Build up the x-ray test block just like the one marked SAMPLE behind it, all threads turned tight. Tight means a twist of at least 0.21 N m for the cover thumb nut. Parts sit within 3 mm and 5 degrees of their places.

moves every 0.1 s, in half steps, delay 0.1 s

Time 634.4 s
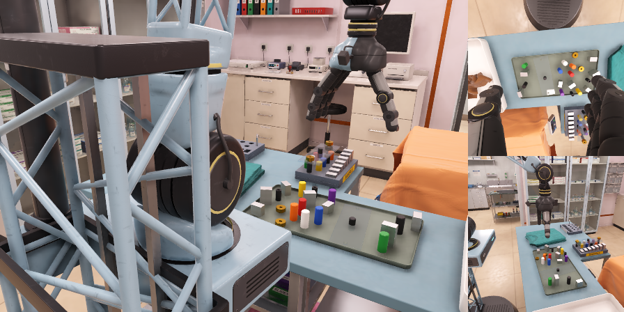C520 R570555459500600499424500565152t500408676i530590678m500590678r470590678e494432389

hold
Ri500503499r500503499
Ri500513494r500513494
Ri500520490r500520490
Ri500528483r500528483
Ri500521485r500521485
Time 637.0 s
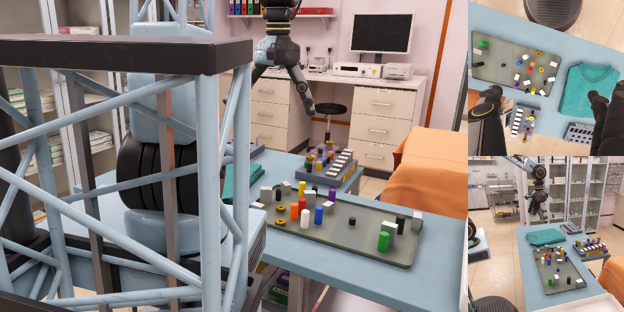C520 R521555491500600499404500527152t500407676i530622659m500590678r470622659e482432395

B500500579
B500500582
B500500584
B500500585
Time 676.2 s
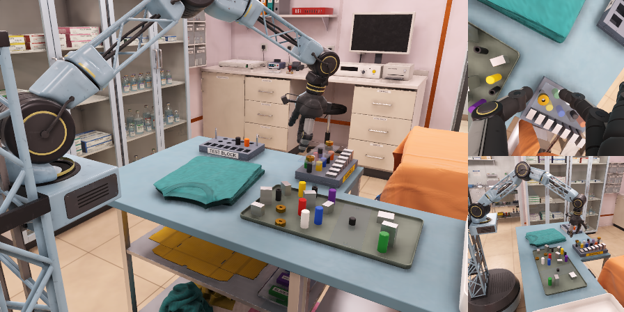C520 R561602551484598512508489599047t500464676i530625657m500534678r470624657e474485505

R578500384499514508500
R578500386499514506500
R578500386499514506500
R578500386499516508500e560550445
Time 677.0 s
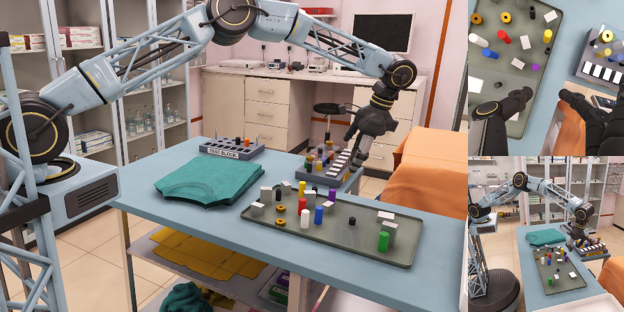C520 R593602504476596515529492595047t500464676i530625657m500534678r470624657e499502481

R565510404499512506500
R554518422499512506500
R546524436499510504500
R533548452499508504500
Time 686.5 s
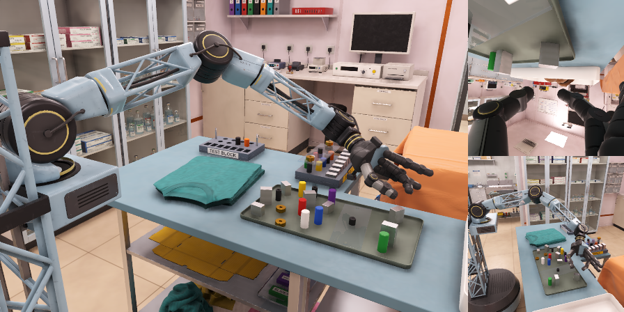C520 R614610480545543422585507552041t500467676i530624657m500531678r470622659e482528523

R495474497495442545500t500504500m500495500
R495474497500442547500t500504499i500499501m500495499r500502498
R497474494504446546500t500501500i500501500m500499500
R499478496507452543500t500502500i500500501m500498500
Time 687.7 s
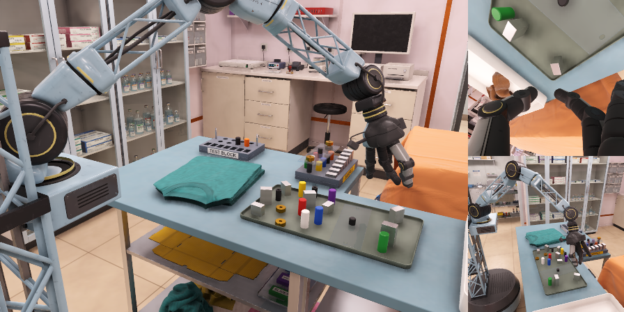C520 R614605479537590477489528595030t500472676i530621660m500525678r470624657e488483477

R507516495526474548500e566564420
R507520495528476548500r500502498e570584423
R507524495528480544500
R505532495519486531500
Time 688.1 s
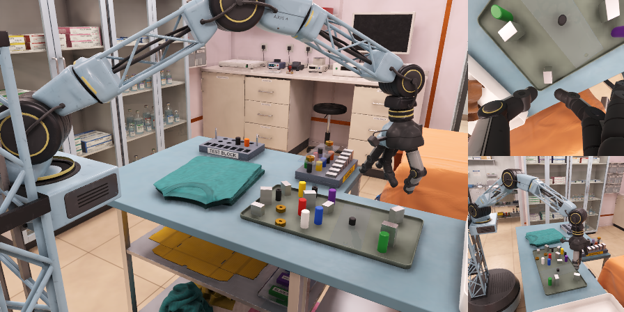C520 R614608479509600497466506594030t500472676i530621660m500526678r470623659e500494462

R502540498511494516500
R498532502r500503497
hold
R500504498
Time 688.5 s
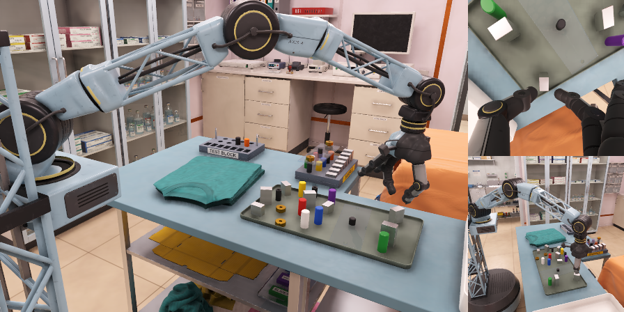C520 R614615479498600504462496592030t500472676i530621660m500526678r470623659e507507456

hold
hold
R500522498500494500500
R500546498498486500500
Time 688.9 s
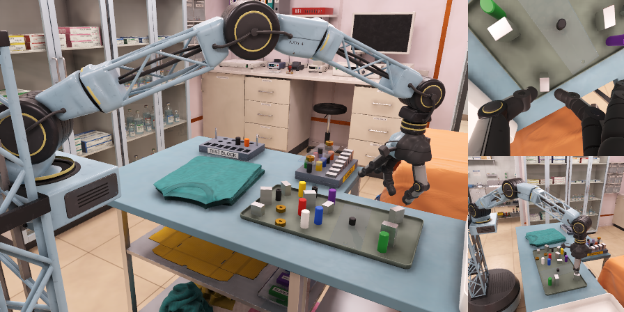C520 R614615479498600504462496592030t500472676i530621660m500526678r470622659e508507456

R500558498
R500546502t500502500i500504497m500498500r500502498
R498526500t500505500m500495500
R500512500
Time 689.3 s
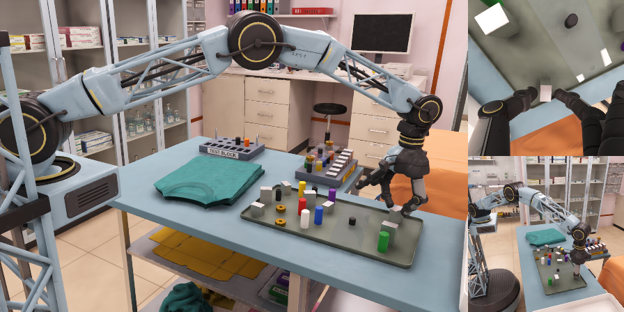C520 R614625478498600503457496590028t500473676i530623659m500525678r470622660e510512456

Rt500505500m500495500r500503497
Rt500505500m500495500
Rt500502500m500495500
Rt500503499i500499501m500495498r500503497
Rt500508497i500494505m500487495r500500499
R498486500500498500500t500514495i500493506m500480491r500496503
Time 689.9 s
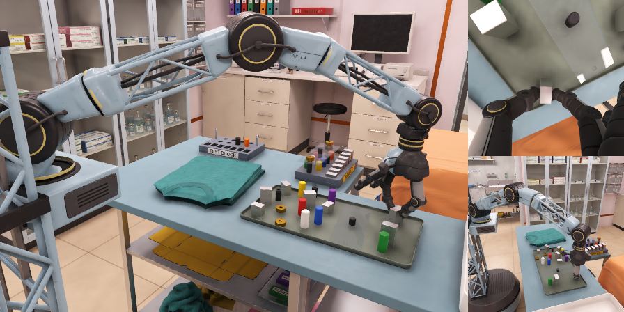C520 R614626478498600503457496590019t500478676i530625657m500520679r470621661e510513456

R498458500t500514494i500492506m500479491r500494505
R490424512500496500500t500515494i500492506m500478491r500495504
R473400531500492500500i500492506r500496503
R449408561500488500500i500492505r500496502
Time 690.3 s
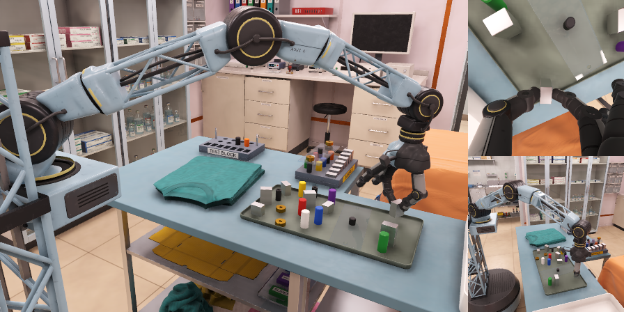C520 R614619479498600503455496589016t500479675i530615664m500519678r470613667e508509456

R427438585500488500500i500492505r500497502
R413474602500488502500i500492505r500498501
R409492610500488502500i500492505r500495503
R409498610500486502500i500492505r500496503
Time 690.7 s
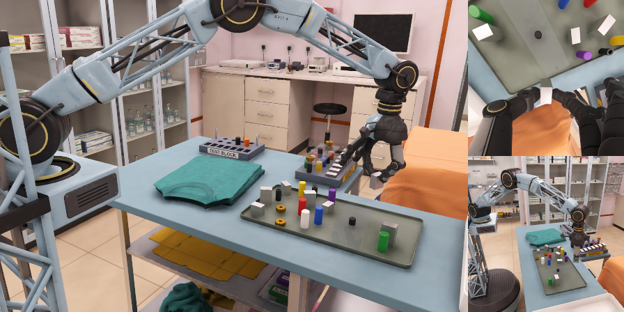C520 R601605494498600503448496585016t500479675i530606671m500519678r470609670e499492462

R407498611500486500500i500494503r500496502
R409498608500488500500
R409498608500488502500r500501499
R409500608500488502500i500498501r500498501
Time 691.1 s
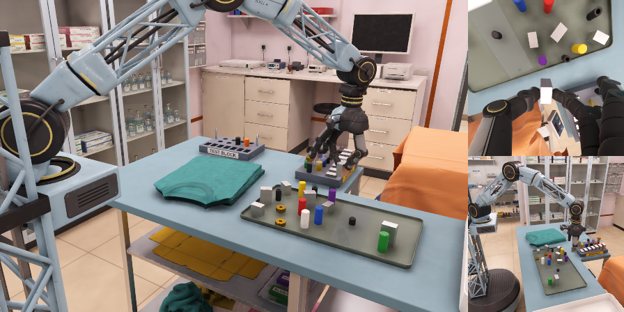C520 R583605517498600503441497580016t500479675i530598675m500519678r470603673e490482471

R409500610500488502500i500497501r500496502
R407498611500488500500
R407498609500488500500
R409498608500486502500r500497501e460488553
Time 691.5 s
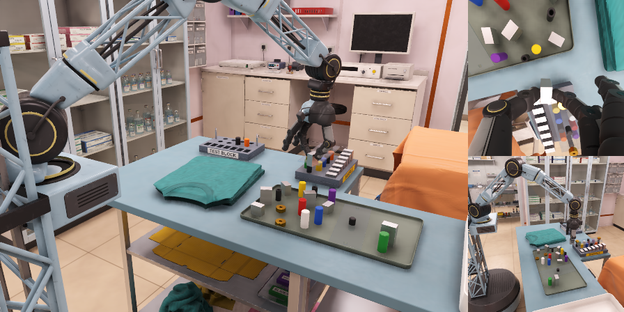C520 R564605539497600502434496575016t500479675i530595676m500519678r470600674e482477481

R409500610502486502500
R409500610502488502500r500497501
R409498608500488500500t500514495r500497501
R409498608500488500500
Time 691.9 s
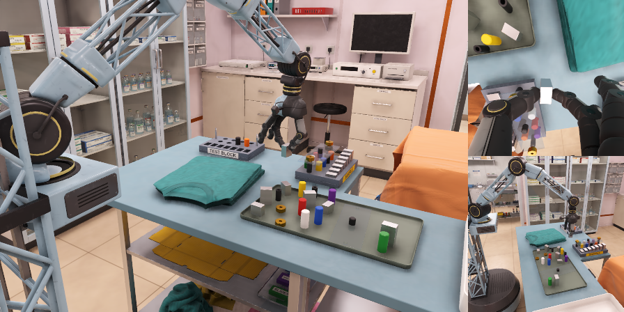C520 R546605561497600503428496569016t500479675i530594676m500519678r470597675e474476492

R409498610500486500500
R409500608500488502500
R409498608502488502500
R409500608502488500500
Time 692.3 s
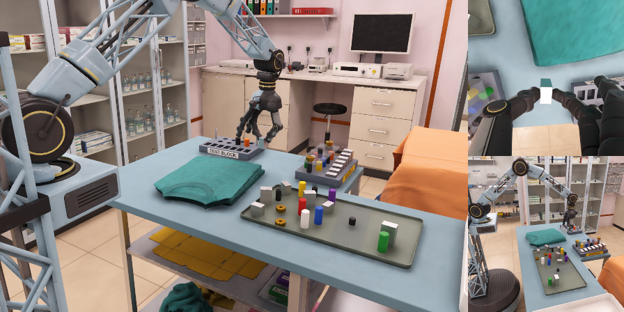C520 R527605583496600502422496562016t500479675i530594676m500519678r470595676e467477503

R409498608502486500500
R409500608500488500500
R411502608500488500500
R417516599502488500500
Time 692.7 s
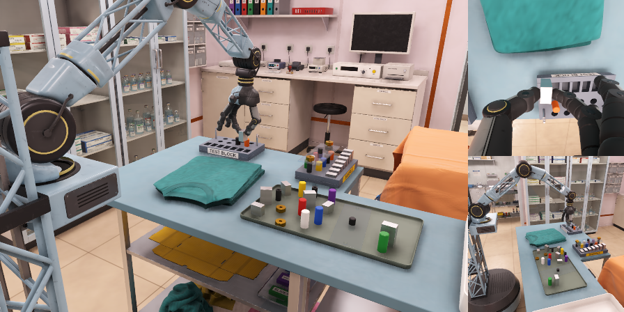C520 R509605605496600502417496555016t500479675i530594676m500519678r470595676e460481515

R431532582502488500500
R456548554
R480552526
R497538505
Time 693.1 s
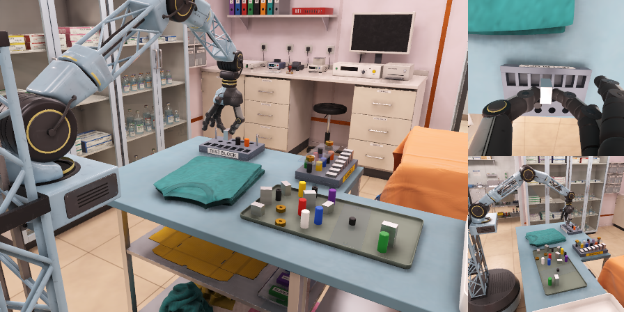C520 R494611622496600502413496549016t500479675i530594676m500519678r470595676e455489526

R502518498
hold
hold
R502498498500498500500
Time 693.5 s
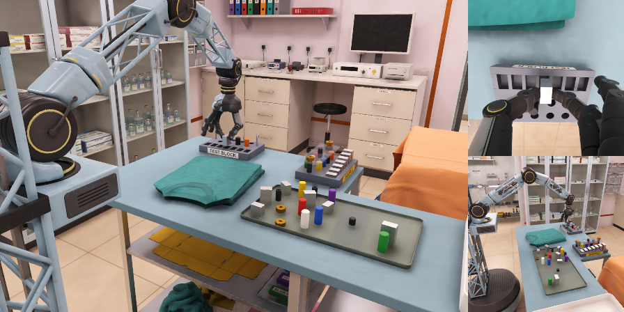C520 R494616623496600502413496549016t500479675i530594676m500519678r470595676e456492527

hold
hold
hold
hold
R500506500500504500500
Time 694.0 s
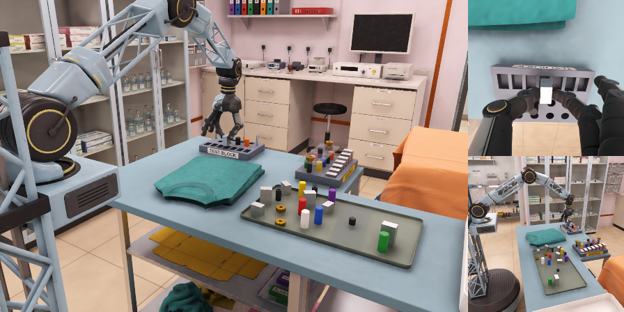C520 R494616623496600502412496548016t500479675i530594676m500519678r470595676e456491527

R502512498
R502518498498504500500
R502518500
R500526500
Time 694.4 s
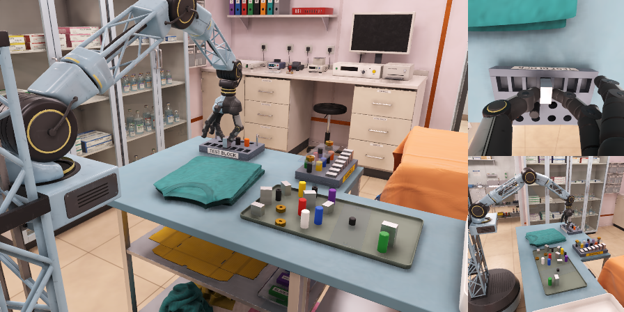C520 R494619623496600501414496550016t500479675i530594676m500519678r470595676e456493528

R500530500
R500522500
hold
hold
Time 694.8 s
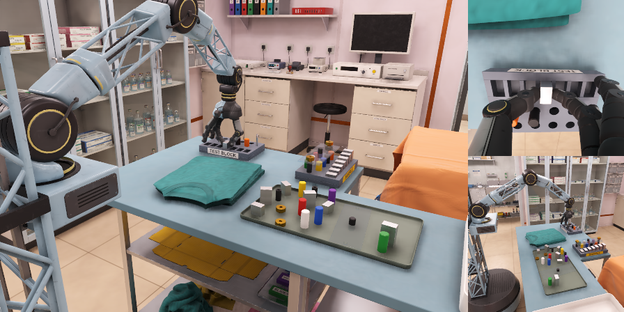C520 R494623623496600501414496550016t500479675i530594676m500519678r470595676e457495529

hold
Rt500507498m500489496
Rt500499500m500499500
Rm500501500
hold
Rt500499500m500501500
hold
Rt500496500m500503500
Rm500503499
Ri500504498m500503500r500504498
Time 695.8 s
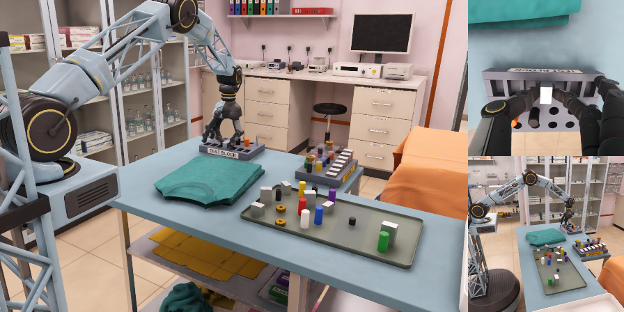C520 R494623623496600501414496550022t500476676i530594676m500522678r470595676e457495529

Ri500516491r500515492
R500486498t500499500i500517491m500502500r500520489
R501462496t500499500i500516490r500519488
R508438476500504500500t500499500i500514490m500501500r500515489
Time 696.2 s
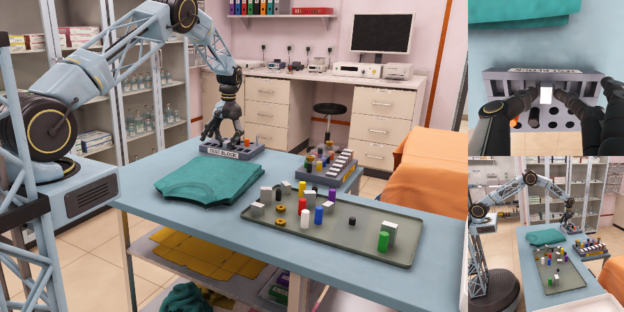C520 R494623623496600501414496550027t500473676i530607670m500524678r470608670e457495529

R521430442500510500500i500513490r500510492
R533444405500512500500r500507495e499424435
R541468384500514502500i500505496e504428428
R546490375500514502500r500501499
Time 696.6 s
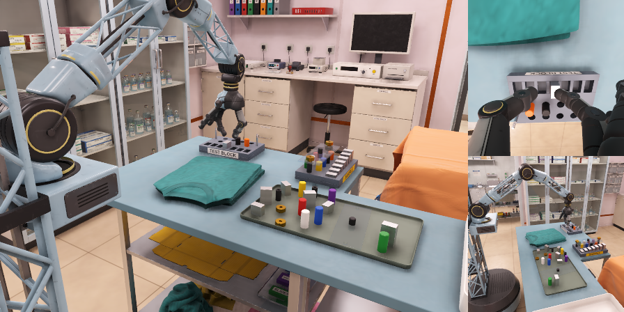C520 R498611613497600502416496555029t500473676i530622659m500525678r470623658e456483520

R548498372498514500500
R545498371498512500500r500502498
R543500371498514500500
R547500370498514500500
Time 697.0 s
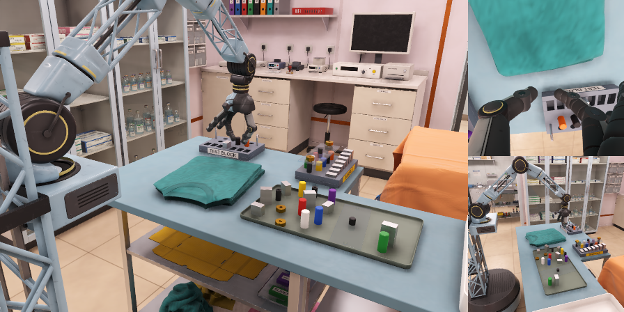C520 R507609587497600503422496562029t500473676i530624657m500525678r470622659e458471506

R548500372500514500500
R546500373500514500500
R545500371498514500500
R548500372498514500500
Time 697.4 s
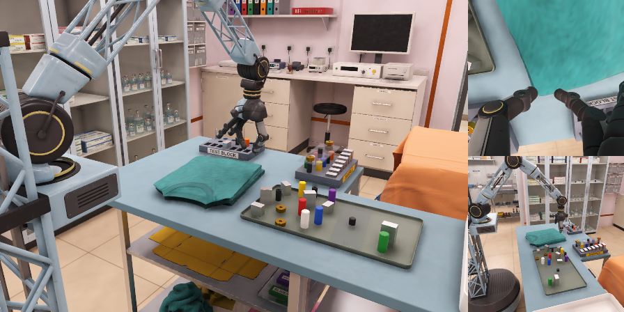C520 R516609561497600504429495570029t500473676i530624657m500525678r470623659e461464492

R548500372498514500500
R548500372500514500500
R545500371500512500500
R545500371498512500500
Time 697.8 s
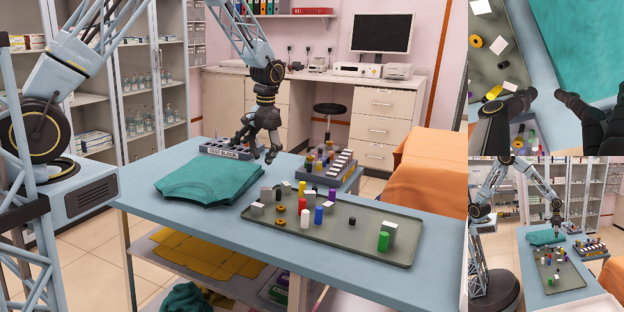C520 R526609535497600504436496577029t500473676i530624657m500525678r470623659e463459479

R548500372498514500500
R546500373498514500500
R548500372500514500500
R546500373500514500500
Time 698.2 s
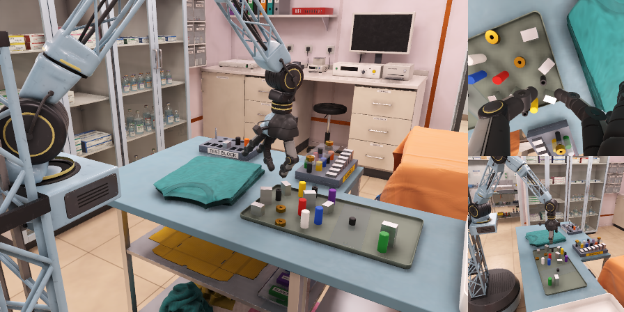C520 R535609509497600504443496582029t500473676i530624657m500525678r470623659e465457466

R546500373500514500500
R543504379498512500500
R539510392498512500500
R529522418498510500500
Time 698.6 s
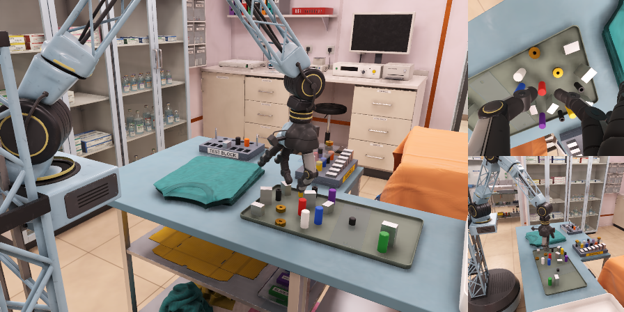C520 R544609483498600504451495587029t500473676i530624657m500525678r470623659e468457454

R520528448500508498500e521514490
R510526474e514512502
Re507506503
hold
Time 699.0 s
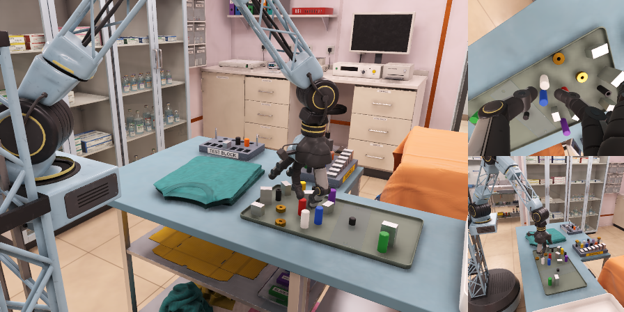C520 R549614471498600504456495590029t500473676i530624657m500525678r470623659e473460450

hold
hold
R498520502498502502500
R498540502
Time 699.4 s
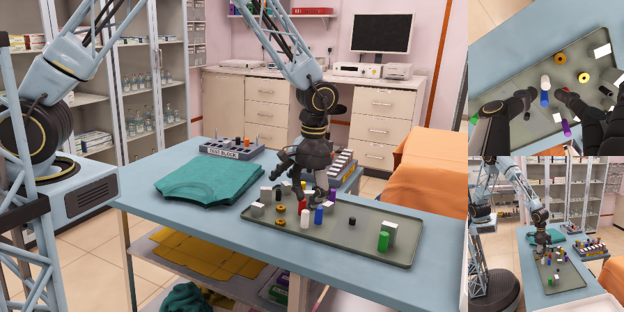C520 R549615471498600504456496590029t500473676i530624657m500525678r470623659e473460450

R499548504
R500538502t500502500m500498500r500502498
R500522500t500505500m500495500
R500512500t500505500
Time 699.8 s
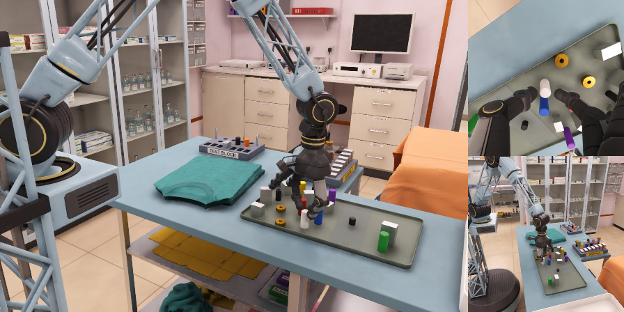C520 R549623471497600503457496590029t500473676i530624657m500525678r470623659e477464452

Rt500505500m500495500
Rt500505500m500495500
Rt500501500m500499500
Rt500505498i500498502m500492497r500502498
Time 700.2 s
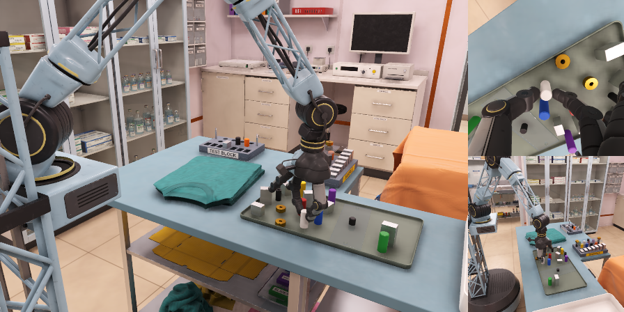C520 R549624471497600503457496590019t500478676i530624657m500520679r470622660e478465452

Rt500510496i500493506m500484494r500498502
R500486500t500514494m500478490r500494505
R500460502i500492506m500479491r500492506
R495430517t500514495i500492506m500479491r500492506
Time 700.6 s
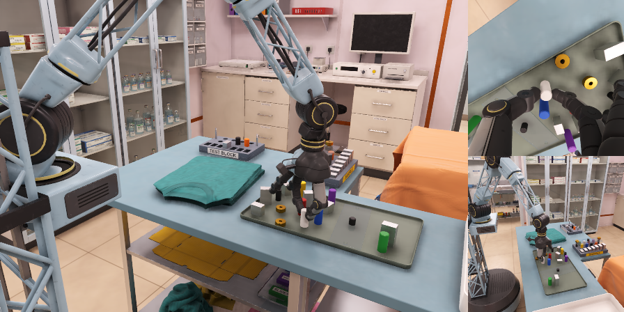C520 R549623471497600503457496590016t500479675i530618662m500519677r470617664e478465452

R487410543i500492506r500494504
R478418577i500492505r500498501
R471448606i500492505
R466478625i500492505
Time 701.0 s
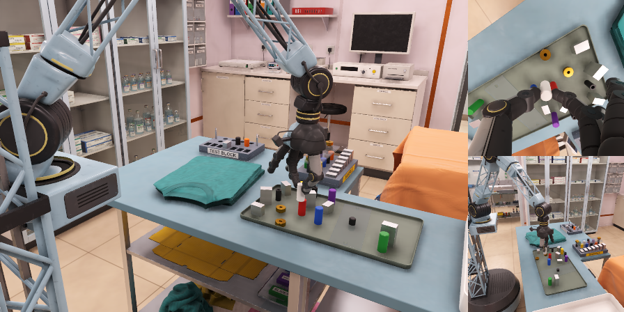C520 R546606482498600504457496590016t500479675i530608669m500519677r470605672e468457454

R465494631i500492505r500504497
R463498632
R463500632
R463500632
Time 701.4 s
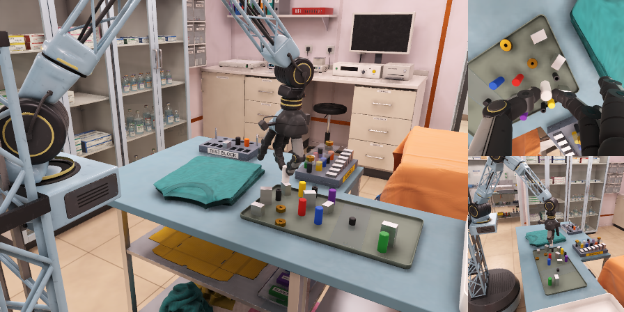C520 R539605508497600503457496590016t500479675i530600675m500519677r470602674e464456466

R465500631
R463500632
R465500631
R465498631
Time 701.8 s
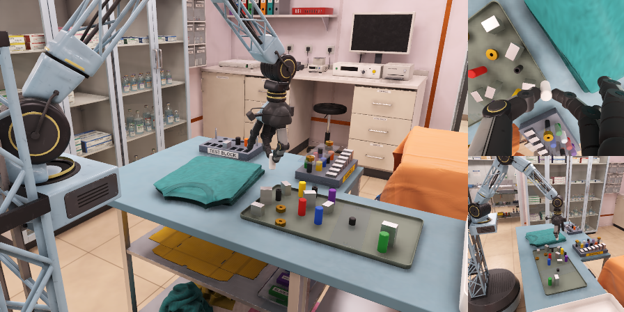C520 R532605535497600503457497590016t500479675i530599675m500519677r470602674e463459479

R463500632
R463500632502498500500
R463500632e485532569
R465498631e485534571
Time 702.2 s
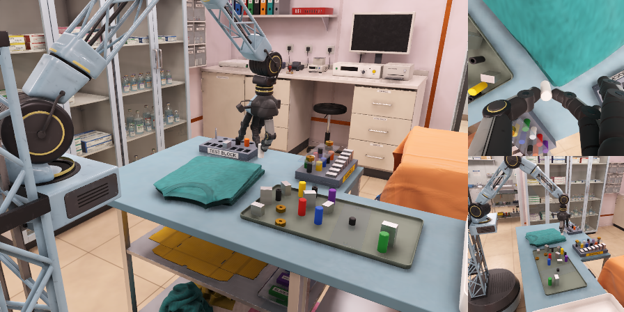C520 R524605562498600503456497590016t500479675i530599675m500519677r470602674e461465492

R463500632502500500500e487538571
R465498631e489542569
R465500630e487548569
R465500631
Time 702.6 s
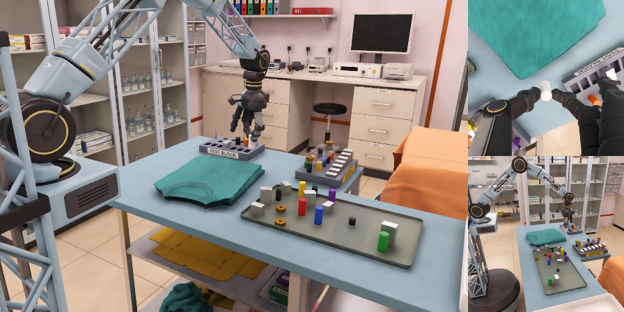C520 R517605589498600503456496590016t500479675i530599675m500519677r470602674e458473507

R463500632
R465500631
R465500631
R465500630
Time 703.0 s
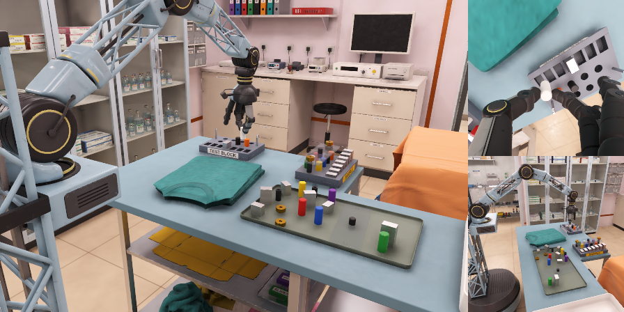C520 R510605615498600503456497590016t500479675i530599675m500519677r470602674e456485522

R466502627
R469510617
R474526602
R482540574
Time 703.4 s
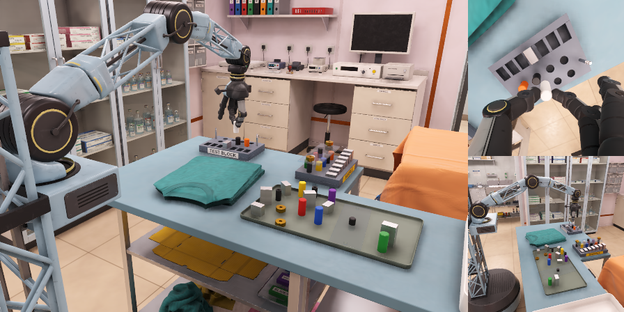C520 R503606640498600503456497590016t500479675i530599675m500519677r470602674e453504537

R492546536
R500538510
hold
hold
